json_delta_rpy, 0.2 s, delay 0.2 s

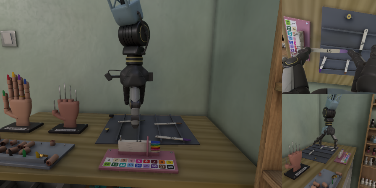R 458 -483 101, 1 0 -100, 99 -12 1, 122, tips 0 -72 179, 30 126 156, 0 73 179, -30 127 155. Base. Camera -134 -397 284, 97 -18 -18, -18 -98 0

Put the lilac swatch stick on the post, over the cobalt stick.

{"arm": {"position": {"x": -24.2, "y": 0.8, "z": 1.4}, "rotation": {"roll": -0.6, "pitch": 0.2, "yaw": -22.2}, "grip": 0.70}}
